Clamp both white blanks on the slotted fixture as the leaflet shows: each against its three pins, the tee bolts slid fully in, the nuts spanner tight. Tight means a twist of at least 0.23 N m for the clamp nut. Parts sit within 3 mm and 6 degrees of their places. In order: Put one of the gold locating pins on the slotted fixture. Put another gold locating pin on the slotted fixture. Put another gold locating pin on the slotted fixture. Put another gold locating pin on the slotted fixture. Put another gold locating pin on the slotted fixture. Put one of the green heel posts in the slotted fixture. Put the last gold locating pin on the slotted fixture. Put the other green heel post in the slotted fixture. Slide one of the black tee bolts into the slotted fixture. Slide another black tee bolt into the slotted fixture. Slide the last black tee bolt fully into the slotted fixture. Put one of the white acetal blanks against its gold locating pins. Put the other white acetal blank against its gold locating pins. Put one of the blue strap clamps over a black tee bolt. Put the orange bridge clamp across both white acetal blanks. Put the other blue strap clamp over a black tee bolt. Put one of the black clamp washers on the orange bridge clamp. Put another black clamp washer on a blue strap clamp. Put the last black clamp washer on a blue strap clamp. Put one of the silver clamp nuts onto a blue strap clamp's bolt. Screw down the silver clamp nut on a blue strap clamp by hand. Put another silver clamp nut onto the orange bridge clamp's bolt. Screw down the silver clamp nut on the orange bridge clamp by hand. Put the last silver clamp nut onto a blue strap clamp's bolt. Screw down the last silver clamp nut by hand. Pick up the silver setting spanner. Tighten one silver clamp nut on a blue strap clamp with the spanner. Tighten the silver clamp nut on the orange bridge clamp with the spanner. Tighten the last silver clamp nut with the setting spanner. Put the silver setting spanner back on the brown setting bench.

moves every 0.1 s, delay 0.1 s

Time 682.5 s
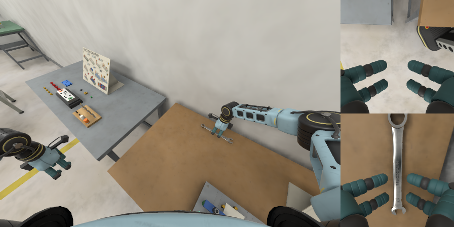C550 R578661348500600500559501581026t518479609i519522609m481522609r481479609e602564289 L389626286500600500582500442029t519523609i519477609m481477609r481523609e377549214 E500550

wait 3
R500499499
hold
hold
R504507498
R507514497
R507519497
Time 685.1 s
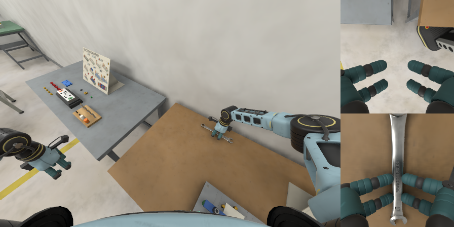C550 R580668348500600500559500581009t518487609i519513608m481513608r481487608e600568289 L389626287500600500582500442029t519523609i519477609m481477609r481523609e377549214 E500550

Ri500498500m500498500
R501498499t500502500i500497499m500497499r500503499
R501498499t500502499i500496498m500496498r500504498
R500496499t500503498i500495497m500495497r500505497
R500490499t500504498i500494497r500506496
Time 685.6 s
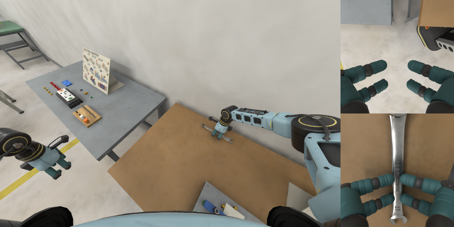C550 R580667347500600500559500581007t518489608i519512608m481512608r481488608e600567289 L389626286500600500582500442029t519523609i519477609m481477609r481523609e377549214 E500550

R500483499m500494497e505487500
R500474499
R501466499i500494496m500494496r500506496
R500459499500501500500
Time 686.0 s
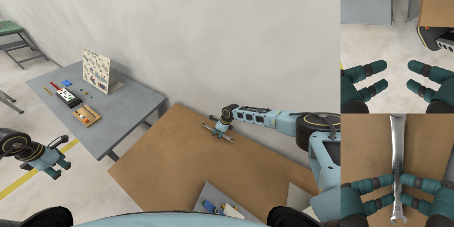C550 R579664347500600500559500581006t518489608i519512608m481512608r481488608e602564288 L389626286500600500582500442029t519523609i519477609m481477609r481523609e377549213 E500550

R500456499
R500458499
R500462499
R500470499
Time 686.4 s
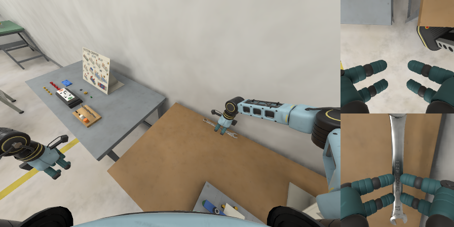C550 R579650347500600501559500580006t518489608i519512609m481512608r481488608e606557286 L389625286500600500582500442029t519523609i519477609m481477609r481523609e377549213 E500550

R500478499
hold
hold
hold
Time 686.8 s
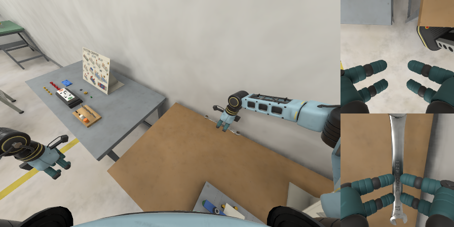C550 R579643347500600500560500580006t518489608i519512609m481512608r481488608e608554284 L389625286500600500582500442029t519523609i519477609m481477609r481523609e377549214 E500550

hold
B500500499
B496501493
B488504482
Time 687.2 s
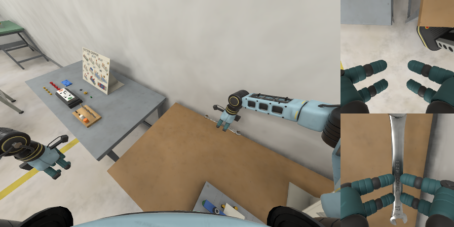C550 R579642347500600500560500580006t518489608i519512609m481512608r481488608e608554285 L389625286500600500582500442029t519523609i519477609m481477609r481523609e377549213 E500550

B479508467
B472511454
B465513442
Ri500493495r500506497 B460516434
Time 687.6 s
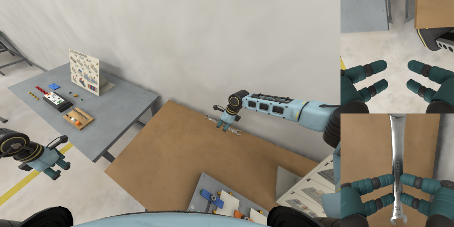C550 R579642347500600500560500580006t518489608i519512609m481512608r481488608e608554287 L388625286500600500582501442029t519523609i519477609m481477609r481523609e377549211 E500550

B456518426
B453519422
B452519420
B453520422
